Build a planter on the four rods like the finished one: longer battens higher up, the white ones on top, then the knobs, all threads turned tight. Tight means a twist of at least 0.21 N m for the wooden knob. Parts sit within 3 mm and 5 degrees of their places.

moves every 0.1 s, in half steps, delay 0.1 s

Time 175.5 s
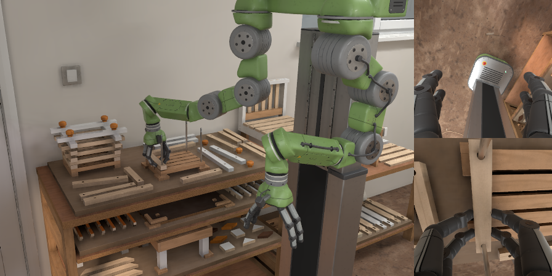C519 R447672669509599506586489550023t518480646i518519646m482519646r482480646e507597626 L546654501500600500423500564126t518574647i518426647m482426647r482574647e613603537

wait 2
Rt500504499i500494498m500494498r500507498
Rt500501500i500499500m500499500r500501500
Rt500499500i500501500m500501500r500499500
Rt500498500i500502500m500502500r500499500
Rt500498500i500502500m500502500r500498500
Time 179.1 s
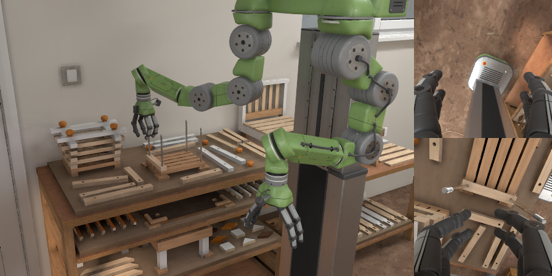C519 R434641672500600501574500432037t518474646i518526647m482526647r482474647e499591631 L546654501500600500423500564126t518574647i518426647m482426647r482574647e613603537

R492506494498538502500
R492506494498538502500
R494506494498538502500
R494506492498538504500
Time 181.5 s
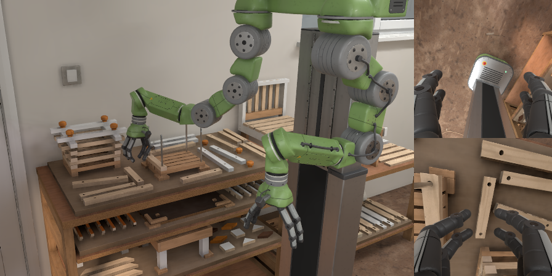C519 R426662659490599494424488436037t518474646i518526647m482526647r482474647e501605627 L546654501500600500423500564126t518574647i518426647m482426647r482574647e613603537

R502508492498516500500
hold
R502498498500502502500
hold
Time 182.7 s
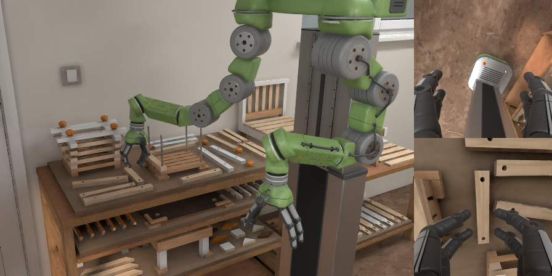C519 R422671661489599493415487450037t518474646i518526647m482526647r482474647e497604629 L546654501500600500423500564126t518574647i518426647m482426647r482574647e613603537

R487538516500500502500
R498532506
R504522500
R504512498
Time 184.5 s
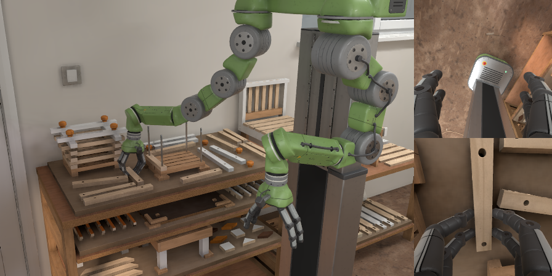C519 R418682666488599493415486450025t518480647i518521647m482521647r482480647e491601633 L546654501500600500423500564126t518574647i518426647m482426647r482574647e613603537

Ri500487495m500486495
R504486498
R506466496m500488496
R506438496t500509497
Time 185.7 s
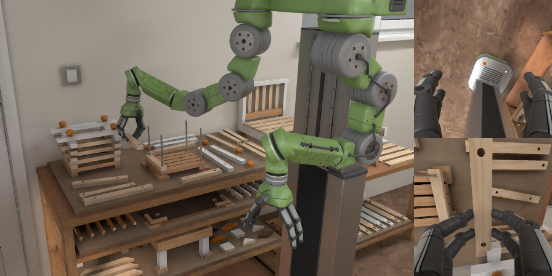C519 R419639665487599493415486450023t518480646i518519646m482519646r482480647e493596632 L546654501500600500423500564126t518574647i518426647m482426647r482574647e613604537

R532442513
R553466522
R577484533500500498500
R591496541
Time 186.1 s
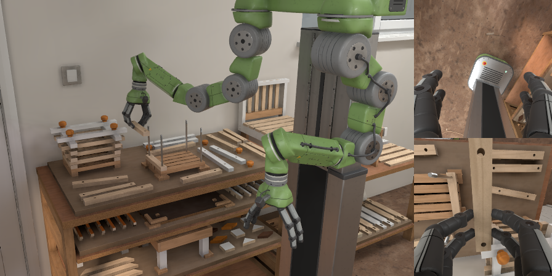C519 R426629668488599493415486450023t518480646i518519646m482519646r482480647e496592633 L546654501500600500423500564126t518574647i518426647m482426647r482574647e613604537

R598500543500500498500
R600502543
R598504543
R598504543500500496500
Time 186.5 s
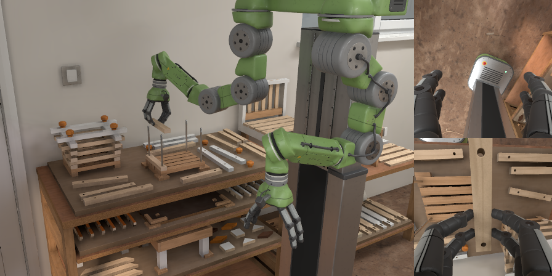C519 R446628677488599494415486450023t518480646i518519646m482519646r482480647e508594633 L546654501500600500423500564126t518574647i518426647m482426647r482574647e613604537

R598504545
R596506543
R596506543502500498500
R585504537i500489497r500514495
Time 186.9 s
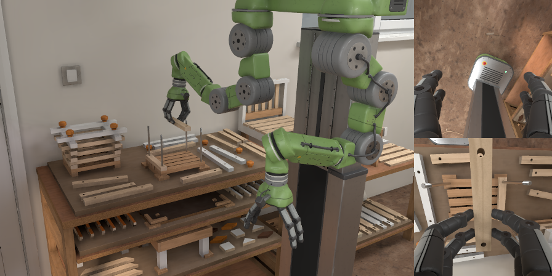C519 R469630687489599493415487450023t518480646i518519646m482519646r482480647e518594633 L546654501500600500423500564126t518574647i518426647m482426647r482574647e613604537

R567502528
R541500517
R518500505
hold
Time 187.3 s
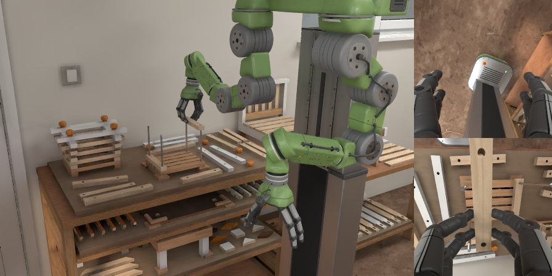C519 R481630693489599494414488450024t518480646i518520646m482519646r482480647e523593633 L546654501500600500423500564126t518574647i518426647m482426647r482574647e613604537

R500498498500500498500
hold
hold
R503500522500500498500
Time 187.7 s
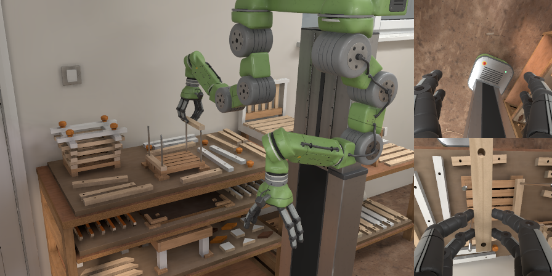C519 R481630693490599494414488450024t518480646i518520646m482519646r482480647e523593633 L546654501500600500423500564126t518574647i518426647m482426647r482574647e613604537

R504502544e487484536
R502502554500500498500e485482543
R502502550500500498500e487486542
R501502536500500498500e491492530
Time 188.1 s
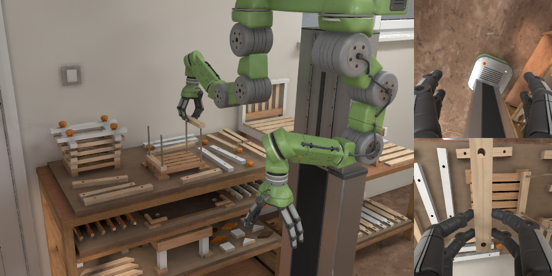C519 R481631702492599493414489450024t518480646i518520646m482519646r482480647e521590639 L546654501500600500423500564126t518574647i518426647m482426647r482574647e613603537

R503502518e495496516
R502504506e498502504
R502508498
R502512496
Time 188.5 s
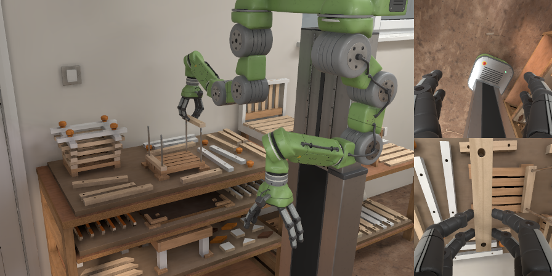C519 R481632706493599493414490450024t518480646i518520646m482519646r482480647e519589644 L546654501500600500423500564126t518574647i518426647m482426647r482574647e613604537

R500512498
R500512500
R500512500
hold
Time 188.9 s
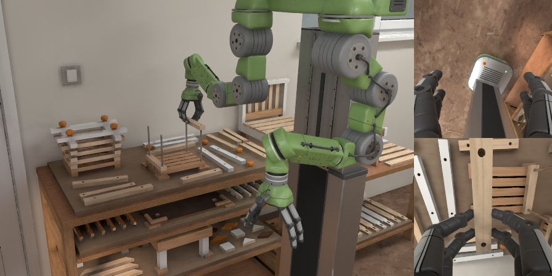C519 R481635706493599493414490450024t518480646i518520646m482519646r482480647e519591644 L546654501500600500423500564126t518574647i518426647m482426647r482574647e613604537

hold
hold
hold
R502514498
R502530498
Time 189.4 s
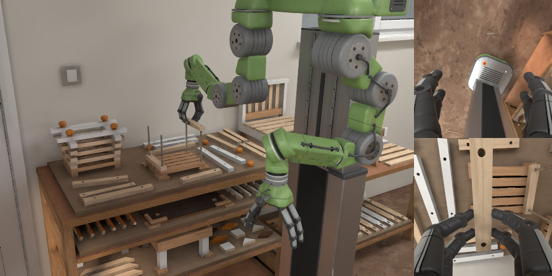C519 R481636706492599493414490450024t518480646i518520646m482519646r482480647e519592643 L546654501500600500423500564126t518574647i518426647m482426647r482574647e613604537

R500536498
R500536498
R502538498
R502540498
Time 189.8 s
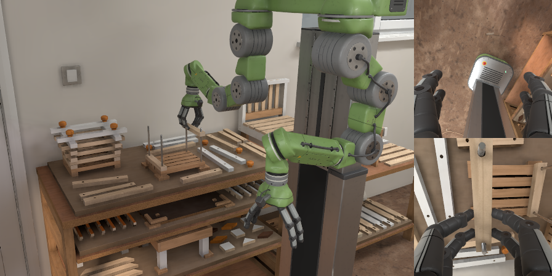C519 R481642706493599493414490450024t518480646i518520646m482519646r482480647e520595643 L546654501500600500423500564126t518574647i518426647m482426647r482574647e613604537

R502540498
R502538498
R500538498
R500538498
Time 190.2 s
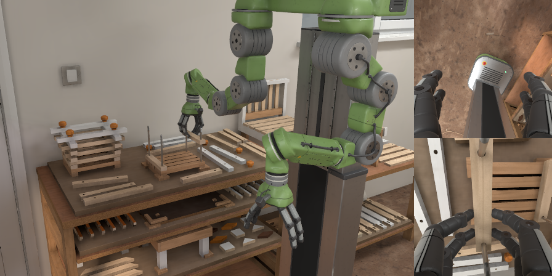C519 R481651706493599493414490450024t518480646i518520646m482519646r482480647e520599642 L546654501500600500423500564126t518574647i518426647m482426647r482574647e613604537

R502538498
R502538498
R500540498
R500540498
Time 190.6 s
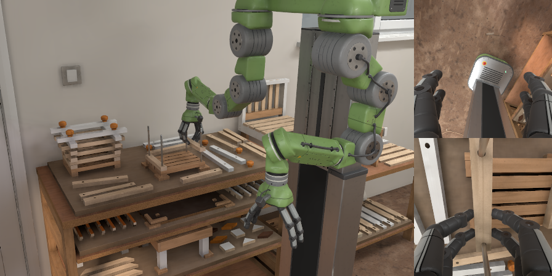C519 R481661706493599493414490450024t518480646i518520646m482519646r482480647e520602642 L546654501500600500423500564126t518574647i518426647m482426647r482574647e613604537

R502538498
R502534498
R502526498
R500520498
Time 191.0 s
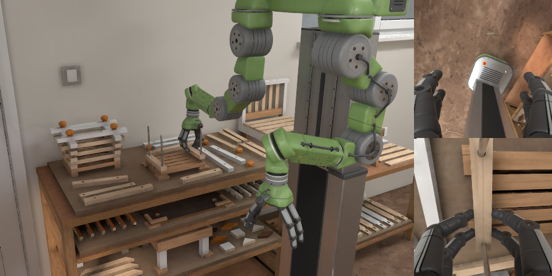C519 R481670706493599493414490450024t518480646i518520646m482519646r482480647e520604642 L546654501500600500423500564126t518574647i518426647m482426647r482574647e613604537

R500510498
hold
R502498498
hold
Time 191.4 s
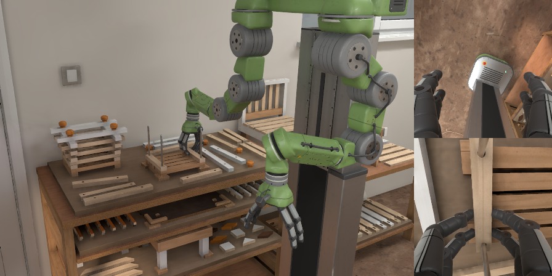C519 R481673706492599493414490450024t518480646i518520646m482519646r482480646e520604642 L546654501500600500423500564126t518574647i518426647m482426647r482574647e613604537

Rt500507497i500491497m500492497r500511496
Rt500502499i500497499m500497499r500504499
Rt500499500i500501500m500501500r500499500
Rt500499500i500501500m500501500
Rt500498500i500502500m500501500r500498500
Rt500498500i500502500m500502500r500498500
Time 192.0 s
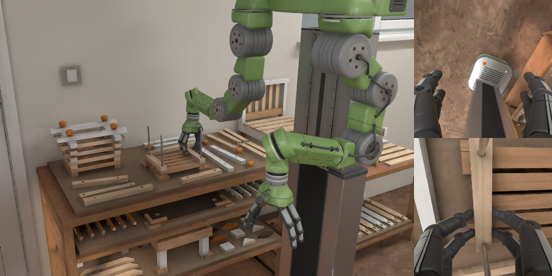C519 R481673706492599493414490450028t518478646i518522647m482522646r482478647e520605642 L546654501500600500423500564126t518574647i518426647m482426647r482574647e613604537

Rt500497500i500502500m500502500r500497500
Rt500498500r500498500
R500494498i500501500
R500474498i500501500m500501500
R502448498
R502418498m500501500
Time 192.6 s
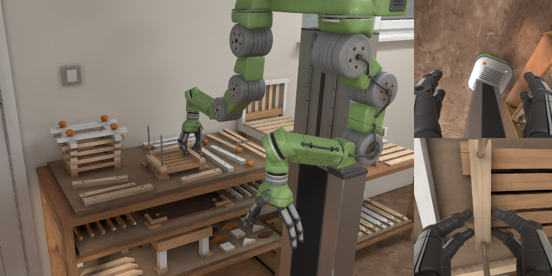C519 R481671706492599493414490450032t518476646i518524647m482523646r482476647e520604641 L546654501500600500423500564126t518574647i518426647m482426647r482574647e613604537

R500396498
R496388494500496500500
R492390488500494500500
R483402483500490498500
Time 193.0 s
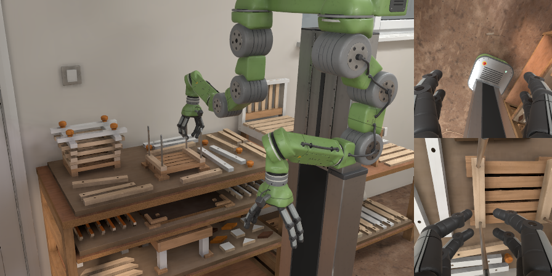C519 R481650706492600494415490449033t518476646i518524647m482524646r482476647e520599641 L546654501500600500423500564126t518574647i518426647m482426647r482574647e613604537

R477418473500486498500
R465444457500476500500
R452468446502468500500
R446486436504464500500e487490468
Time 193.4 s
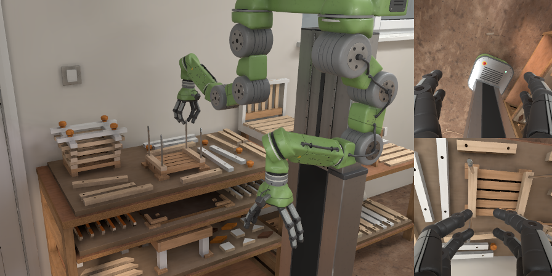C519 R476633700493600494421491439033t518476646i518524647m482524646r482476647e518592640 L546654501500600500423500564126t518574647i518426647m482426647r482574647e613604537

R442492432504464500500e487492468
R442494432502462500500e487494470 Le500498500
R442496432502462502500
R442496432502462502500
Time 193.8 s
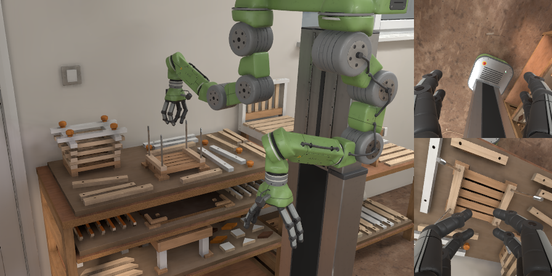C519 R463631686495600496441494420033t518476646i518524647m482524646r482476647e515590633 L546654501500600500423500564126t518574647i518426647m482426647r482574647e613603537

R442498432502462500500
R444504432502462500500
R442512432502462500500
R442526432502464502500
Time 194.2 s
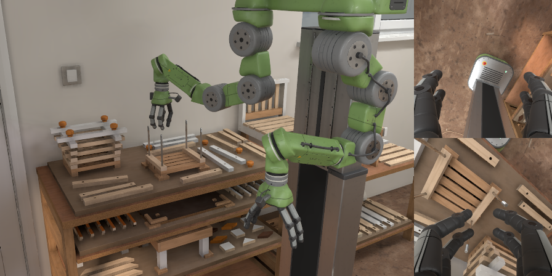C519 R450631671496600496466495406033t518476646i518524647m482524646r482476647e511590628 L546654501500600500423500564126t518574647i518426647m482426647r482574647e613603537

R442538432502464502500
R444548432502462500500
R444554434502462500500
R442556434502462502500
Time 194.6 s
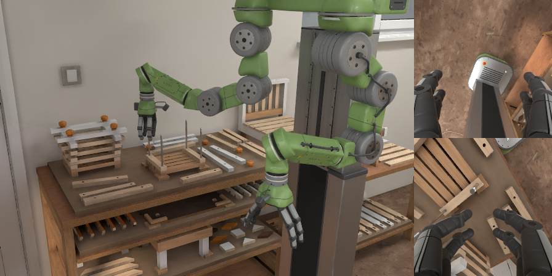C519 R437639657498600498494497400033t518476646i518524647m482524646r482476647e506593624 L546654501500600500423500564126t518574647i518426647m482426647r482574647e613603537

R442556434502462502500
R444554434502462502500
R444556432502462500500
R442556432502462500500
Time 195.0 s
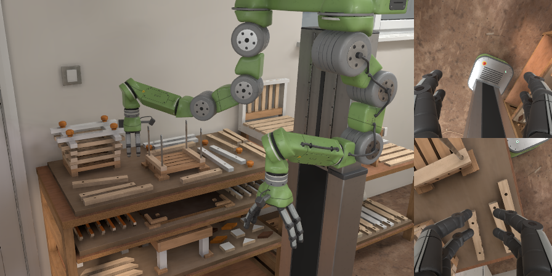C519 R426650644499600499519499402033t518476646i518524647m482524646r482476647e498596620 L546654501500600500423500564126t518574647i518426647m482426647r482574647e613603537

R444554436502464502500
R454542448500472502500
R469530463500480502500
R485514480500488502500
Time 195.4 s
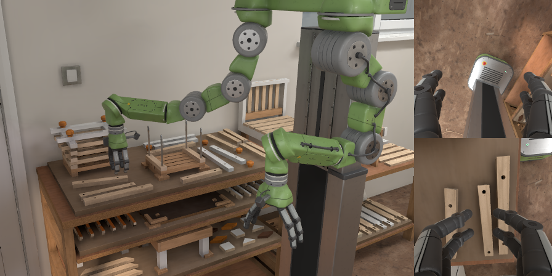C519 R413663629501600500547500412033t518476646i518524647m482524646r482476647e488595616 L546654501500600500423500564126t518574647i518426647m482426647r482574647e613603537

hold
hold
hold
hold
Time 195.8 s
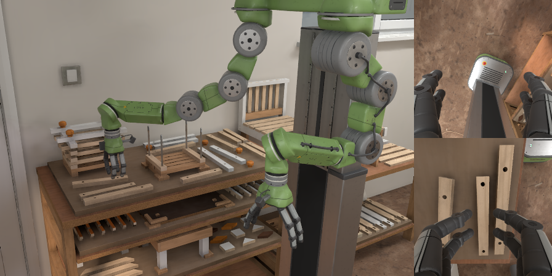C519 R410665626500600500551500414033t518476646i518524647m482524646r482476647e486595615 L546654501500600500423500564126t518574647i518426647m482426647r482574647e613603537

hold
R500498500
R500498502
hold
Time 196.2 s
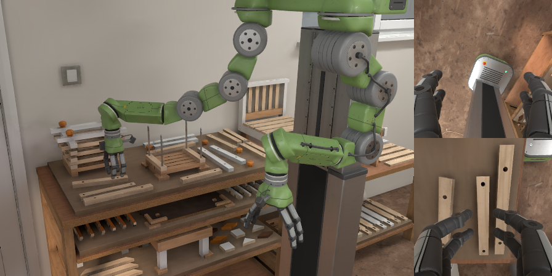C519 R410665626500600500551500414033t518476646i518524647m482524646r482476647e486595615 L546654501500600500423500564126t518574647i518426647m482426647r482574647e613603537

hold
hold
R494510494
R482524487
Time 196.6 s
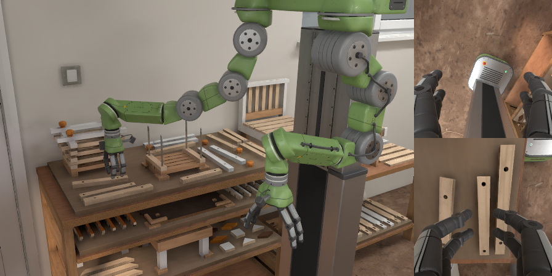C519 R410666627500600500551500414033t518476646i518524647m482524646r482476647e486594615 L546654501500600500423500564126t518574647i518426647m482426647r482574647e613603537

R471540479
R465548477
R475546483
R488538490500502502500
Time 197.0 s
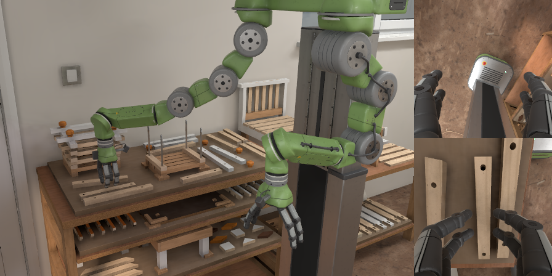C519 R403675622501600500551500414033t518476646i518524647m482524646r482476647e478591614 L546654501500600500423500564126t518574647i518426647m482426647r482574647e613603537

R498530496
R502522500
hold
hold
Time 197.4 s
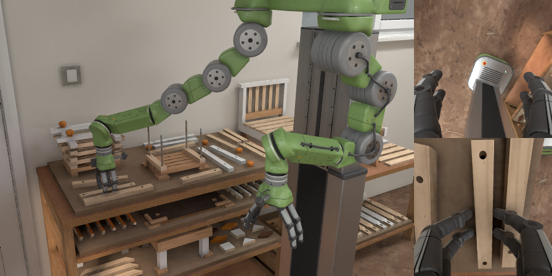C519 R402681622500600500550500414032t518476646i518524647m482524646r482476647e473588614 L546654501500600500423500564126t518574647i518426647m482426647r482574647e613603537

hold
Rt500502500i500497500m500498500r500503500
Rt500505500i500495500m500496500r500505500
R502498500r500505500
Rt500505500i500495500m500496500r500505500
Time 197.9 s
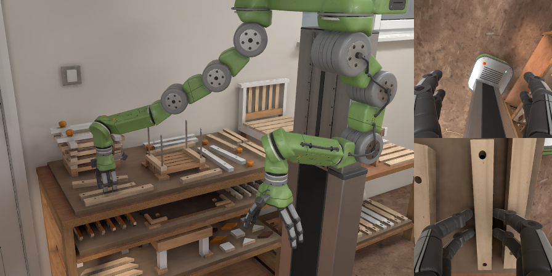C519 R402682622500600500550500414029t518478646i518522647m482523646r482478647e473588614 L546654501500600500423500564126t518574647i518426647m482426647r482574647e613603537

Rt500501500i500499500m500499500r500501500
Rt500508497i500488496m500489496r500512496
Rt500515494i500477490m500478491r500522490
Rt500521490i500469485m500471486r500530485
R502494498t500520491i500471486m500472487r500529486
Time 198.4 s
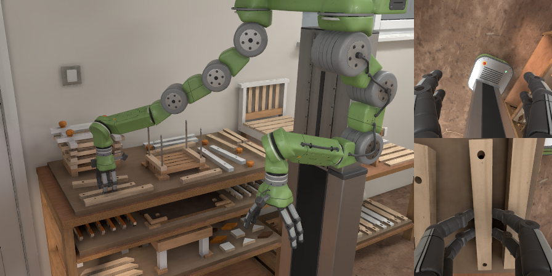C519 R402682622500600500550500414023t518481646i518520646m482520646r482481646e473588615 L546654501500600500423500564126t518574647i518426647m482426647r482574647e613603537

R504474498t500519492r500528487
R508450496
R520424491
R533406485
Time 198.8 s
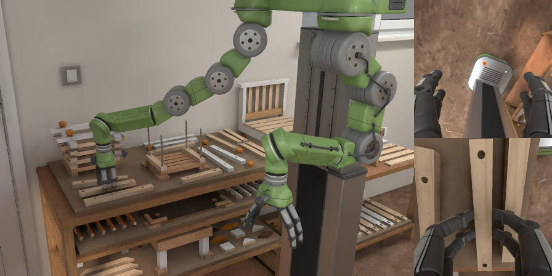C519 R402677621500600500550500414022t518482646i518519646m482520646r482482646e476590614 L546654501500600500423500564126t518574647i518426647m482426647r482574647e613603537

R545400478
R553402474
R555406474
R553406472
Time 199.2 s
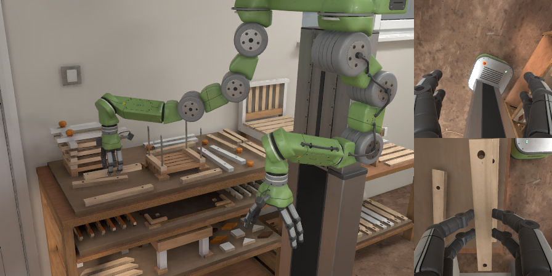C519 R411656617499600500550501414022t518482646i518519646m482520646r482482646e489594611 L546654501500600500423500564126t518574647i518426647m482426647r482574647e613603537

R553406472
R553406474
R555406474
R553410474500498498500
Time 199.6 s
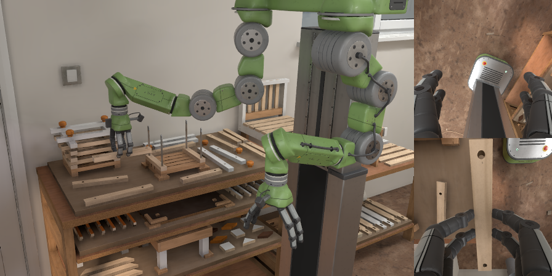C519 R422636612499600500550501414022t518482646i518519646m482520646r482482646e498592609 L546654501500600500423500564126t518574647i518426647m482426647r482574647e613603537

R543426478
R531446485
R518472491
hold
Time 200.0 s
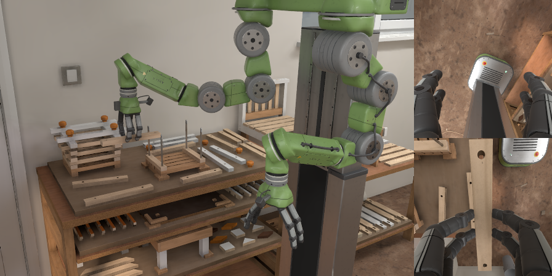C519 R431620607499600500551501414022t518482646i518519646m482520646r482482646e505584608 L546654501500600500423500564126t518574647i518426647m482426647r482574647e613603537

hold
hold
B499500500
B494498500
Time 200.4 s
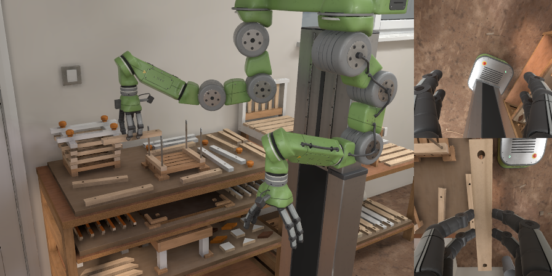C519 R432620607500600500551500414022t518482646i518519646m482520646r482482646e505583608 L546654501500600500423500564126t518574647i518426647m482426647r482574647e613603537

R504496500 B486495500
B475491500
B465488500
B455484499
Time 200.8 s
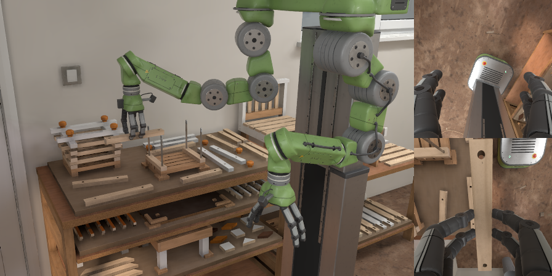C519 R435620610500600501551501414022t518482646i518519646m482520646r482482646e509583612 L549654504500600501423500564126t518574647i518426647m482426647r482574647e617603542

B448482499
B443480499
B440479500
B438478500
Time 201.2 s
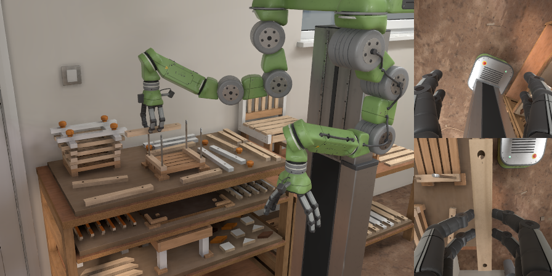C519 R451619630500600500551500414022t518482646i518519646m482520646r482482646e524583630 L565654523500600500423500564126t518574647i518426647m482426647r482574647e632603559

B438478499
B440478499
B443479499
B448481500
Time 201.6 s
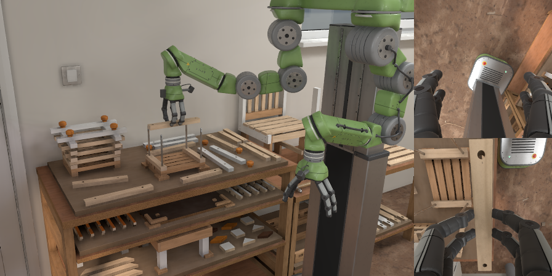C519 R469620651500600500551500414022t518482646i518519646m482520646r482482646e542583652 L583654545500600500423500564126t518574647i518426647m482426647r482574647e650603580

B455484500
B463487500
B473491499
B483494499
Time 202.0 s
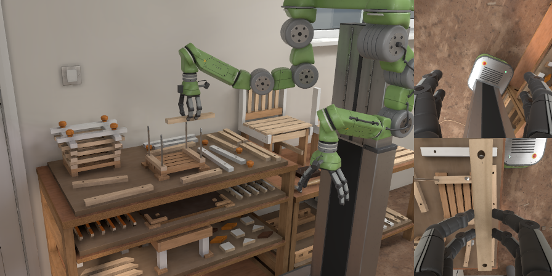C519 R484619669499600500551500414022t518482646i518519646m482520646r482482646e556583668 L597653562500600500423500564126t518574647i518426647m482426647r482574647e664603597

hold
hold
hold
hold
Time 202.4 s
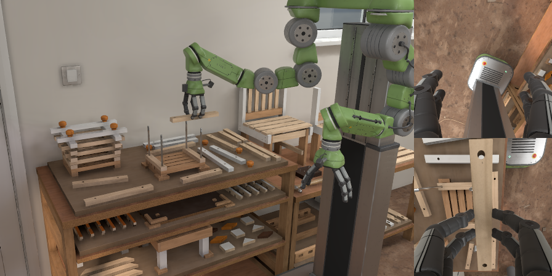C519 R487619672499600500551500414022t518482646i518519646m482520646r482482646e559583672 L600654565500600500423500564126t518574647i518426647m482426647r482574647e667603600

hold
hold
R506498504
R502510500e498510500 L502510500e498512500
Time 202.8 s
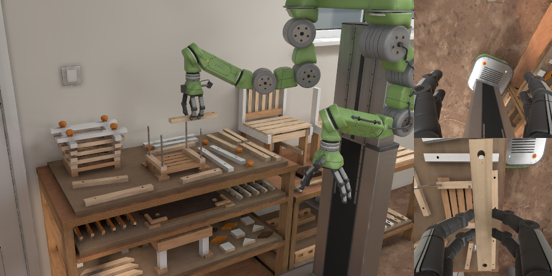C519 R486620671500600500551500414022t518482646i518519646m482520646r482482646e559583672 L599654564500600500423500564126t518574647i518426647m482426647r482574647e667603600

R500526498e498526500 L500528498e498528500
R500538498e500540500 L500540498e500540500
R500542498e500544500 L500542498e500542500
R502536500e500538500 L502536500e500540500
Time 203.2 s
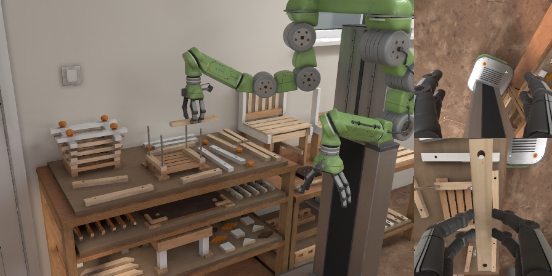C519 R486625671500600500551500414022t518482646i518519646m482520646r482482646e559588672 L599659565500600500423500564126t518574647i518426647m482426647r482574647e667608600

R504520502 L504522502e500526500
hold
hold
hold
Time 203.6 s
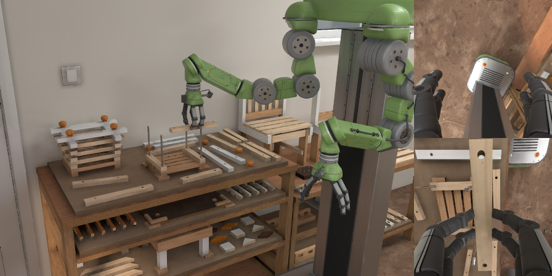C519 R486630671500600500551500414022t518482646i518519646m482520646r482482646e559593672 L600664565500600500423500564126t518574647i518426647m482426647r482574647e667614600

hold
hold
R488500500
R476500501e474490501
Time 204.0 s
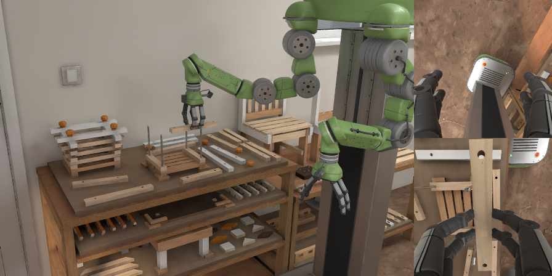C519 R486630671500600500551500414022t518482646i518519646m482520646r482482646e559593672 L600664565500600500423500564126t518574647i518426647m482426647r482574647e667614600

R464500501e466482499
R460502502e464480499 L500500500e500500500
R460502502500500500500
R466500501
